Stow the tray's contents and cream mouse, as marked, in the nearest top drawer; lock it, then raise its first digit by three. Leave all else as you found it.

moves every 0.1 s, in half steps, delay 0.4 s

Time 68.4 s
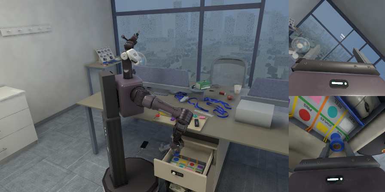C523 R551777595497599513403500475045e553654532 L473543737521470593566435464110e454633737

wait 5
R500510500
R498524501497502500500
R498536501e500522528
R500542500500500500500e499522527
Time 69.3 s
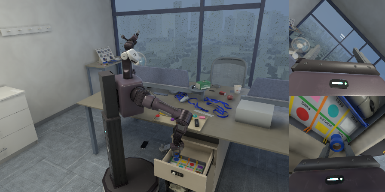C523 R551780595497599513403500475045e553656534 L472543737521470593566435464110e454633737

R499536498
R500522500502500499510
R500510500502500499504
hold
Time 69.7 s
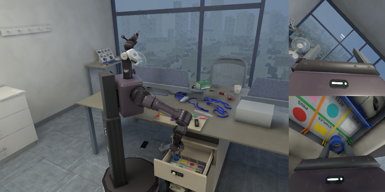C523 R551785596497599512403500476045e552659537 L472543737521470593566435464110e454633737

hold
hold
hold
hold
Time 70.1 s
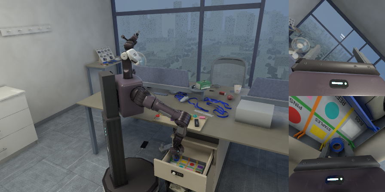C523 R551791596497599513403500475045e552662540 L472543737521470593566435464110e454633737

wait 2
R499486498
R499470498
R500446500
R499426493
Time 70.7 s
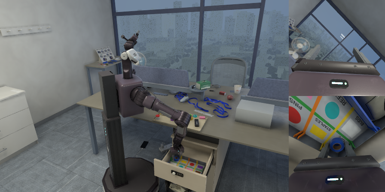C523 R551791596497599513403500476049e552662540 L472543737521470593566435464110e454633737

R495420465500496500500e499444446
R492424437497490500500
R491422427497488500500
R491418430497488500500
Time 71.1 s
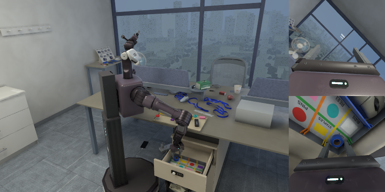C523 R551782595497599513403501476049e552659536 L472543737521470593566435464110e454633737

R496410451
R502400477500496500500
R504396499e479456468
R506394511
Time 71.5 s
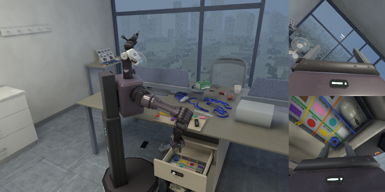C523 R550764582497599511405501469049e550646521 L472543737521470593566435464110e454633737

R509394514
R507394515
R507394521
R507396528498500501496
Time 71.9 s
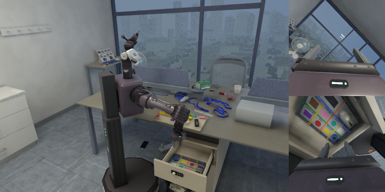C523 R551742579497599512406501466049e542635509 L472543737521470593566435464110e454633737

R509404545e530462530
R508414560498496501500e543450555
R510430575497484500500e551432580
R510446585496470498500e549418597
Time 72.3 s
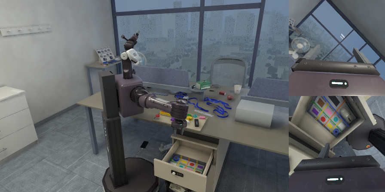C523 R553718583497599511406501466049e540629506 L472543737521470593566435464110e454633737

R511464595496466495496e543426612
R508478600496468495500e537452617
R507488603497468497496e530472621
R509494605497470497500
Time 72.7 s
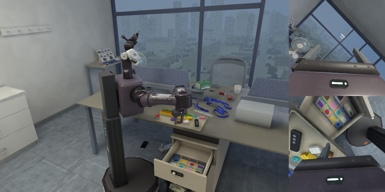C523 R555701598497600509409501458045e548618517 L473543737521470593566435464110e454633737

R509496605497470497496
R507496603497470497500
R507494603496470495496
R508496600496472495500
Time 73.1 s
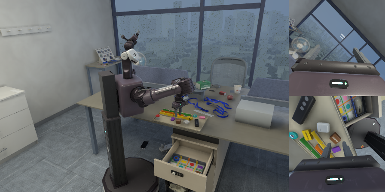C523 R557697620497600505423501437037e556605543 L472543737521470593566435464110e454633737

R506500583497476497500e478498593
R504506559499480498500e479500569
R503514532
R502520512502498499500
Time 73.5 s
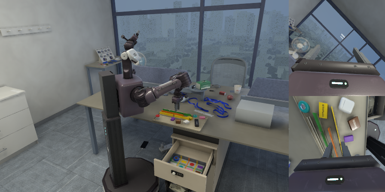C523 R559696644499600501439500420029e557604569 L472543738521470593566435464110e454633737

R500512500
hold
R499498498
hold
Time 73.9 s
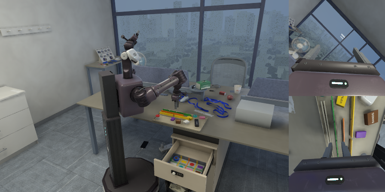C523 R560699656500600499449499414029e553604585 L472543738521470593566435464110e454633737

R499500498500500500487
R500506497
R499514496
R499526496
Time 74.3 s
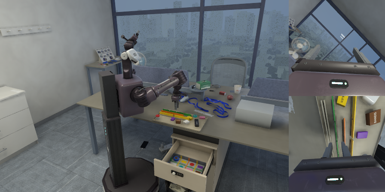C523 R560700656500600500449500414029e553605586 L472543737521470593566435464110e454633737

R497536497
R499536498
R500530497
R499522498
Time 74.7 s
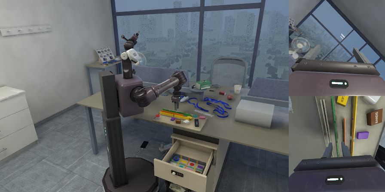C523 R560702656500600500449500414029e553606586 L472543738521470593566435464110e454633737

R499516498
hold
hold
R497500497500498500484
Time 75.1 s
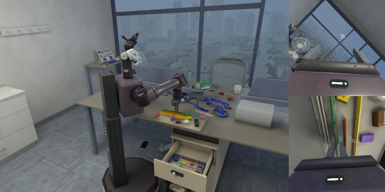C523 R560710656500600500449500414016e554610587 L472543738521470593566435464110e454633737

hold
hold
R500498497
hold
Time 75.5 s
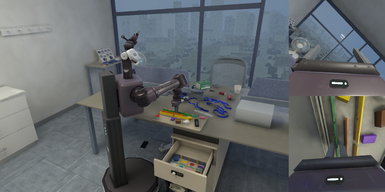C523 R560711656500600500449500414016e554612588 L472543738521470593566435464110e454633737

hold
hold
hold
hold
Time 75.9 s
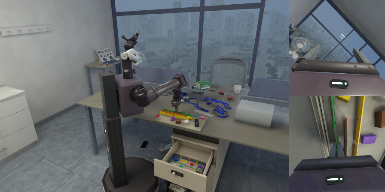C523 R560712656500600500450500414004e554612588 L472543738521470593566435464110e454633737

hold
R497498497
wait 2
R499488496
R499472496
R497452497
R496438493
R496442464e499462464
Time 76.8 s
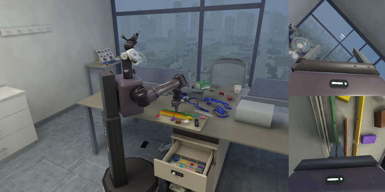C523 R560711656500600500449500414003e554612588 L472543738521470593566435464110e454633737

R491456432e507466437
R489478411e513480419
R487496399
R487502396
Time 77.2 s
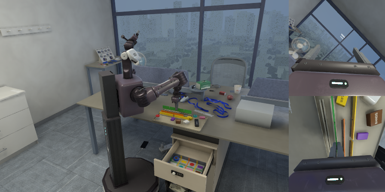C523 R559700655500600500450500414003e554607585 L472543738521470593566435464110e454633737

R487502396499500498500
R486502398
R486502398e488502406
R487504396e481504404
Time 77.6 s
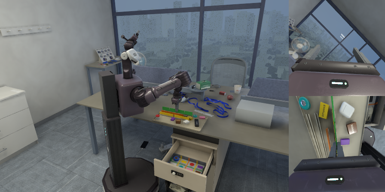C523 R557697634500600500450500414003e556602567 L472543737521470593566435464110e454633737

R487506396e475512404
R490514397e471520405
R494524401
R499542410
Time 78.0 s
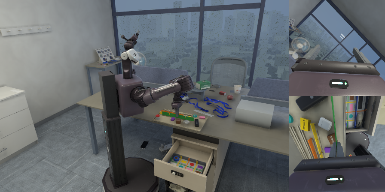C523 R555697612501600500450501414003e555602545 L472543738521470593566435464110e454633737

R502560421
R507576440499502498500
R513588456e495552478
R518594472499500498500e504562489
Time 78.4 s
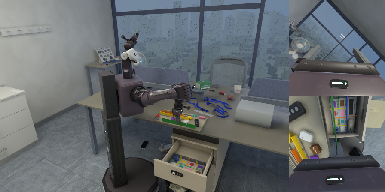C523 R553702590501600500450500414003e549607523 L472543737521470593566435464110e454633737

R520596483e511564504
R521596491e513556510
R521596493500500497500e516550516
R522596495
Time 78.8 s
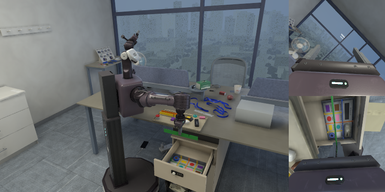C523 R556720577501600499449500414003e545618512 L472543737521470593566435464110e454633737

R522596495
R526596497
R527592498500500497500e512556534
R524580498e509548529
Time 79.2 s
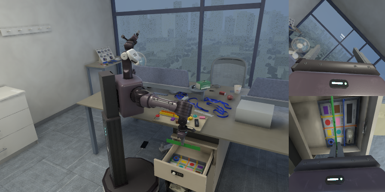C523 R560739575502600499449499414003e547631515 L473543737521470593566435464110e454633737

R519568498
R513550500
R506538501
R501528502
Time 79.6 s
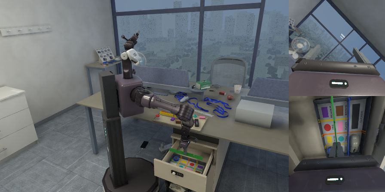C523 R566764574502600498449499414003e551641522 L473543737521470593566435464110e454633737

R500522500
R500512500
hold
hold
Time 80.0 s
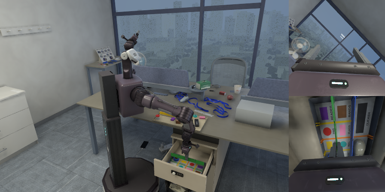C523 R569775574503600498449500414003e552648528 L472543737521470593566435464110e454633737

hold
hold
hold
hold
R500498500
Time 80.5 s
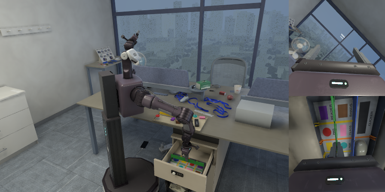C523 R569777575503600498449500414003e553650529 L472543737521470593566435464110e454633737

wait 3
R498506501
R498514501
R498516501
R497512500
R493506501
R493502504
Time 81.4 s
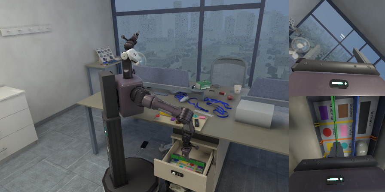C523 R569778575503600498449500414003e553651530 L472543737521470593566435464110e454633737

R495504504501500502500
R498508501504500505500
R497514500
R499516498501500502500
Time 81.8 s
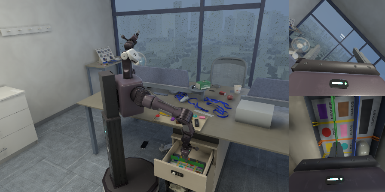C523 R568781575503600498449500414003e553653531 L473543737521470593566435464110e454633737

R500518500
R500520500
R500518500
R500516500
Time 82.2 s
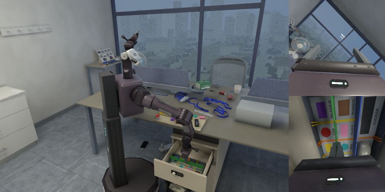C523 R569783575501600500449500414003e552654532 L473543737521470593566435464110e454633737

R500512500
R500508500
hold
hold
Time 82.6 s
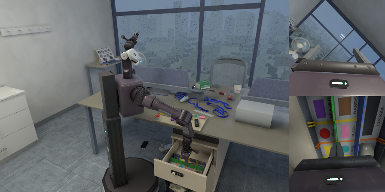C523 R569788575500600500449500414003e552657534 L472543737521470593566435464110e454633737

hold
R497504500500500500510
hold
hold
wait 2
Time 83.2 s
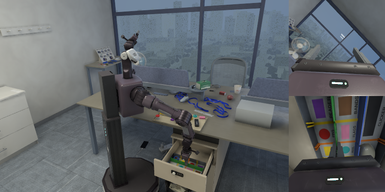C523 R569789575500600500449500414003e552658535 L472543737521470593566435464110e454633737

hold
R502490499
R500480500
R499460498
R497436497e506460476
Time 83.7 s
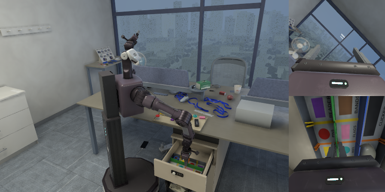C523 R568790575500600500449500414013e552658535 L473543737521470593566435464110e454633737

R494418499e503448466
R483406501e496446457
R477400501e489446452
R474398500
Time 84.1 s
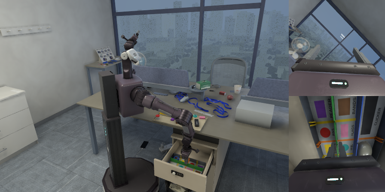C523 R569783575500600500449500414013e552655533 L473543737521470593566435464110e454633737

R475398505
R478396508
R480396511
R482398515
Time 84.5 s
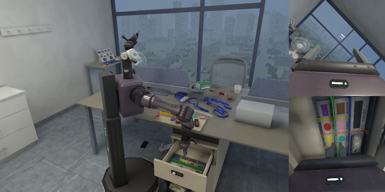C523 R565762575501600500449500414013e551643523 L472543737521470593566435464110e454633737

R483398517e496464493
R483398517e497462497 Le497498500
R482400525e504466505
R481402534e512452518
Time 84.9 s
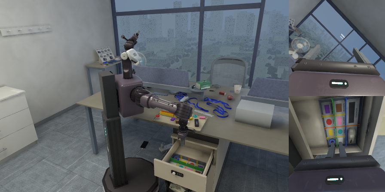C523 R560739578501600500449501414013e547635515 L472543737521470593566435464110e454633737

R480410548498500501516e524430542
R479422562e528418560
R477436576e527414579
R479452587e527428592
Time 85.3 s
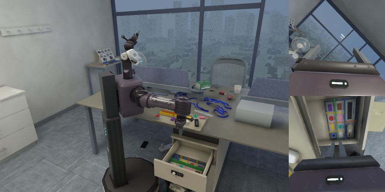C523 R557717583501600500449501414013e546627513 L472543737521470593566435464110e453633737

R480468595e526452600
R479482600e526474603
R480490602e521488604
R483494602e513494604
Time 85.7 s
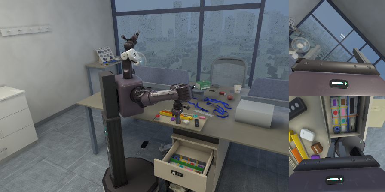C523 R552700598501600499449500414013e551610526 L472543737521470593566435464110e453633737

R482496601e504496603
R482496601e499500599
R482496601e492504600
R483496599e484504596
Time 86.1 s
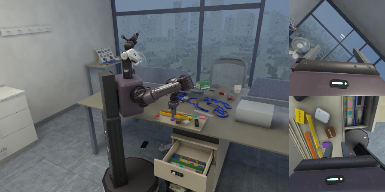C523 R548697620500600499449499414029e556602549 L472543737521470593566435464110e453633737

R483498586
R486504568
R492510543
R495518519
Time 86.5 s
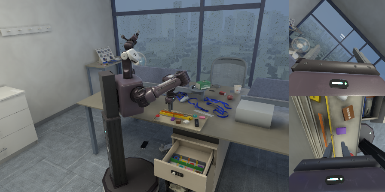C523 R544696641500600499449499414029e555602572 L472543738521470593566435464110e453633737

R499516506
R500506500
hold
hold
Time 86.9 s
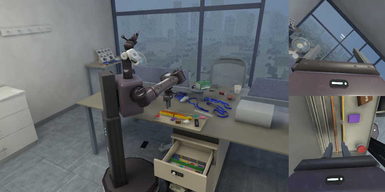C523 R541698657500600499449499414029e552604588 L472543738521470593566435464110e453633737

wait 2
R499500496
hold
R499498496
hold
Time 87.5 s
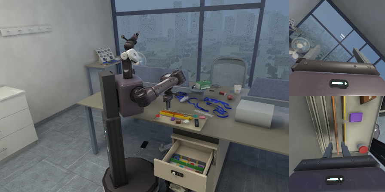C523 R541700658500600499449500414029e551605589 L472543738521470593566435464110e453633737

hold
R506504495500500500488
R514512489
R526524481
R535532476503500500500
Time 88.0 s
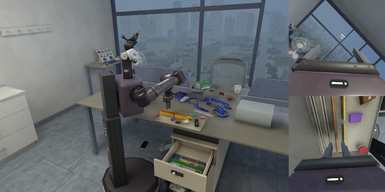C523 R541700658500600499449500414029e552605588 L472543738521470593566435464110e453633737

R527532480
R517532486
R508526494
R500520497
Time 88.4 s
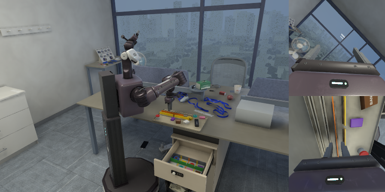C523 R546704655500600500449500414019e553607587 L472543738521470593566435464110e453633737

hold
R499502498
hold
R499498498500500500484
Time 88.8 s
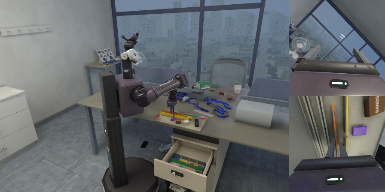C523 R549710653500600500449500414017e555611585 L472543737521470593566435464110e453633737

hold
hold
hold
hold
hold
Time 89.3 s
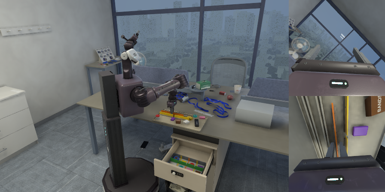C523 R549711653500600500449500414016e555611585 L472543737521470593566435464110e453633737

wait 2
R500488497
R500474497e494480499
R497452497
R498436491500498500500
R499442464500490500500
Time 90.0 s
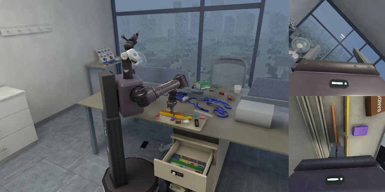C523 R549711653500600500449500414002e555611585 L472543738521470593566435464110e453633737

R501458435500480500500
R501478411500474500500
R501496398500470500500
R501502395499468498500e501488411
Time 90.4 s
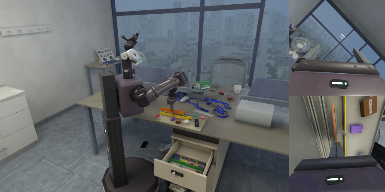C523 R549702652500600500450501414002e554605583 L472543738521470593566435464110e453633737

R503502397499468498500e494488409
R503502397500468500500e489496402
R501502395500468500500e482504400
R500502393499470498500e476508398
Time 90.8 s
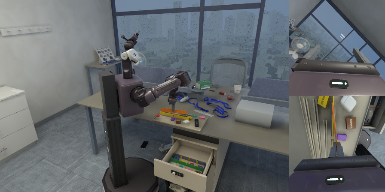C523 R550696634500600501467501406002e556601564 L472543737521470593566435464110e453633737

R501504395499470498500e468512399
R503504397499468498500
R501506398500466500500
R501516403500466500500
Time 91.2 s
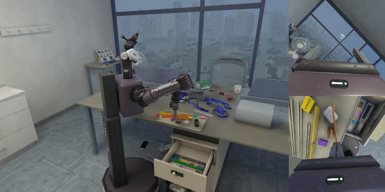C523 R551697612501600501492501400002e554599542 L472543738521470593566435464110e453633737

R503526412499466498500
R504540427499464498500
R504556439499464498500
R506574454499466498500e476562465
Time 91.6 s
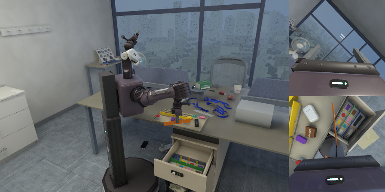C523 R551698591502600502513501401002e544605518 L472543737521470593566435464110e453633737

R507588468500466497500e489558483
R506598482500468497500e506540501
R507598496502470499500e521532513
R507598505502472499500
